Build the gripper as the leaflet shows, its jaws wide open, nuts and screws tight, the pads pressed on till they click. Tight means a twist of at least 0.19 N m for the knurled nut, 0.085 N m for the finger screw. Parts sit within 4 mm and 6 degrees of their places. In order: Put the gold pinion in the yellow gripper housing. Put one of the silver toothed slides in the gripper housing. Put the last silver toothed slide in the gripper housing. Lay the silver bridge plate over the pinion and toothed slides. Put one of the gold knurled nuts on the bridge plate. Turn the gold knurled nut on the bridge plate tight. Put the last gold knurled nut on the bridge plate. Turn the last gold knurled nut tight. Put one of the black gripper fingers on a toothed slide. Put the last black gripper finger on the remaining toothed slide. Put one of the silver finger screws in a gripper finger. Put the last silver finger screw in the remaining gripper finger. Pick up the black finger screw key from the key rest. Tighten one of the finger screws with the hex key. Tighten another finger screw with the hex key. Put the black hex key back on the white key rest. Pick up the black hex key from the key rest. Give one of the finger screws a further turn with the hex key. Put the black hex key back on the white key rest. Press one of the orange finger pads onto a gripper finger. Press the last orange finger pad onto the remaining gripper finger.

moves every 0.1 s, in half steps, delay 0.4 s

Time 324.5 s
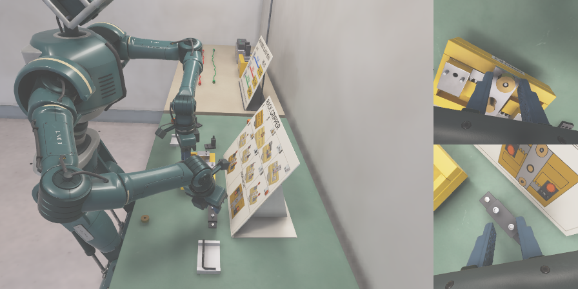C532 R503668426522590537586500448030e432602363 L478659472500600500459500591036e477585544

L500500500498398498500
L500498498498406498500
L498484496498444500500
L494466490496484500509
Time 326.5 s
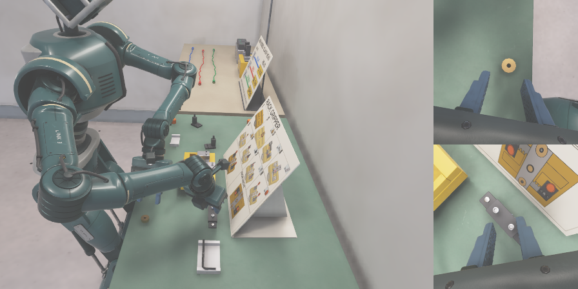C532 R503668425522590537586500448030e432602363 L454666427491586450401499516045e472604526

L500500500
hold
L498506494500504500500
L496518482500512500500
L494528476500514500500
L492534476500512500500
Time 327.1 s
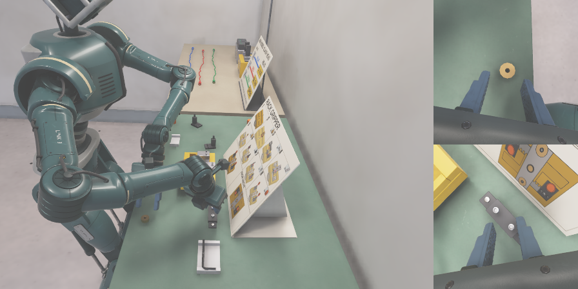C532 R503668426522590537586500448030e432602363 L453668426491585448401500517045e471605526

L494528482500508500500
hold
L500502498
hold
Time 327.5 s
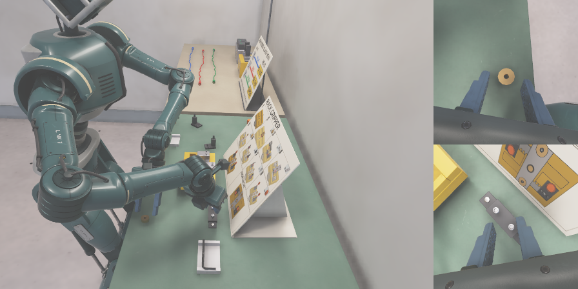C532 R503668426522590537586500448030e432602363 L452672423488585449403500523045e470607523

L500500500500500500460
L500500500500500500460
L500500500500500500460
hold
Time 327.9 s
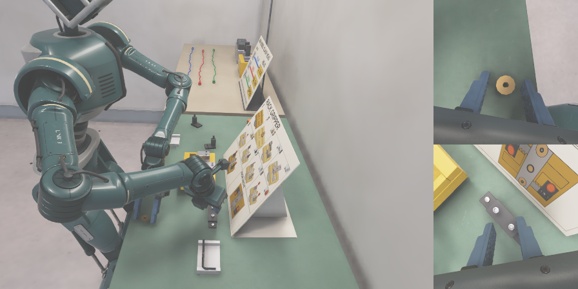C532 R503668426522590537586500448030e432602363 L452675420486585449404500527045e468609520

hold
hold
hold
hold
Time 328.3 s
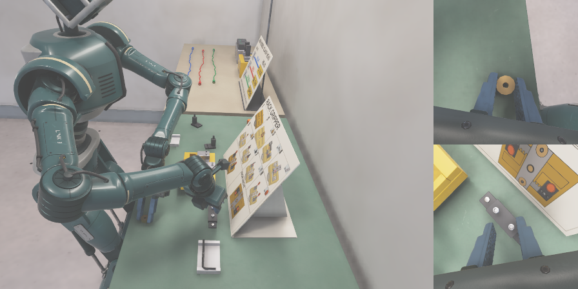C532 R503668426522590537586500448030e432602363 L452675420486585449404500527024e468609520

L504480504502494500500
L512460510504486500500
L524440522504476500500
L534430534506470500500
L544430544506466500500
L550436550506464500500
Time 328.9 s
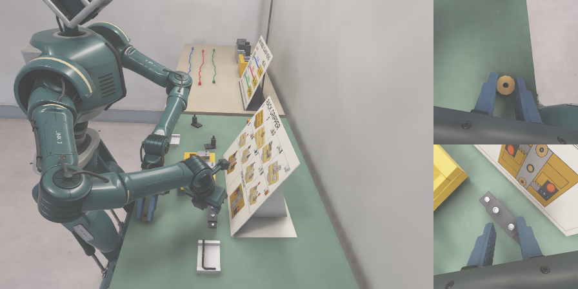C532 R503668426522590537586500448030e432602363 L452672421487585449403500523023e468608520

L558444558506462500500
L561454562504462498500
L563464567502464498500
L565472569500464498500e508472562
